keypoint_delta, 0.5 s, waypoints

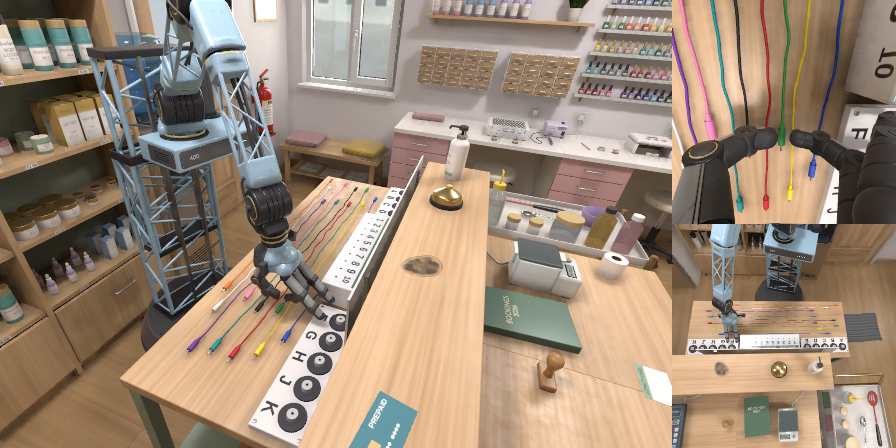R -110 653 686, 8 100 -3, 93 -8 -37, 14, tips 0 -20 158, 30 121 160, 0 17 160, -30 121 160. Camera 682, 2 52 85, 100 -4 0

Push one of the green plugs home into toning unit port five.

R501514502504500499496501502t500500500i500504496m500500500r500504496
